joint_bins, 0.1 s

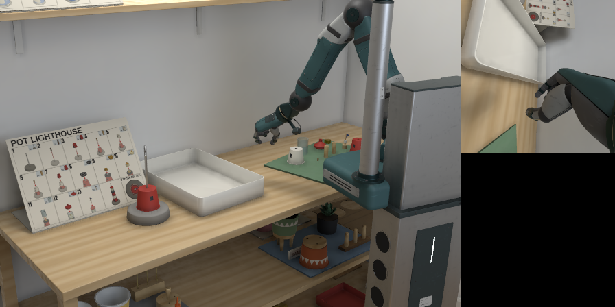R joints -25 18 135 -20 -46, 505 195 166, 47 -26 -84, 49 87 1, 17, tips 15 24 124, 15 69 125, 6 44 74. Torso joints 610. Base. Camera -1275 1140 833, 86 -39 -33, -41 -91 0

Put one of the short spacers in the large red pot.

138 130 127 127 129 46 128 128 128 128 128 128 128 128 128 128 128 128 128
